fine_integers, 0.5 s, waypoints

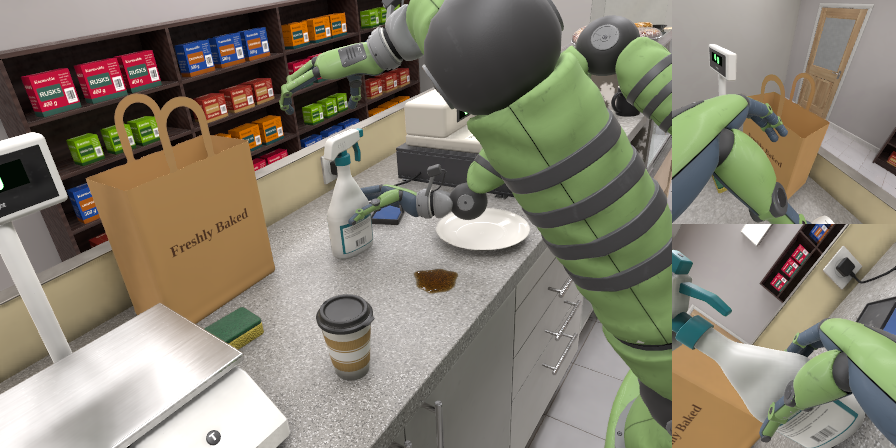R 748 79 97, 41 90 -12, 91 -42 2, 64, tips 15 1 146, 22 80 145, 5 81 145. L 698 154 358, 70 -12 -70, -34 -92 -18, 106, tips 15 19 143, 23 -102 144, 6 -101 144. Camera 6 724 558, 70 -57 -44, -67 -73 -13
74780,7903,9738,-16187,-10620,-14555,6436,1457,128,14622,2243,8024,14492,532,8105,14547,69782,15398,35797,-27994,6082,-11943,10588,1490,1940,14286,2335,-10159,14425,586,-10135,14380

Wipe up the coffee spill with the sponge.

71147,-1471,12555,-16447,-11103,-14120,9037,1426,-1474,14526,2247,9404,14392,533,9508,14443,65327,25653,34486,-28532,4490,-11467,10590,1501,1952,14283,2331,-10178,14423,566,-10116,14379
